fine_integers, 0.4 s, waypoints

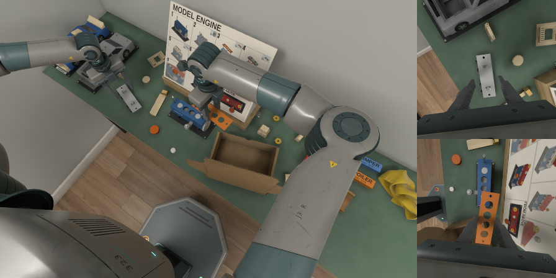R 561 50 1014, -1 -1 -100, 98 -19 -1, 48. L 509 475 913, 0 0 -100, 92 -39 0, 68. Base. Camera 270 -159 1698, 27 23 -94, 50 -86 -7
56116,5038,101389,24203,19974,-193,4764,50900,47469,91318,26154,17366,-9,6760,0,0,0

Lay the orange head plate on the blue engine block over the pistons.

55592,15336,100884,23053,21397,-64,4260,50914,47415,91326,26153,17365,-6,6760,1,-7,-3
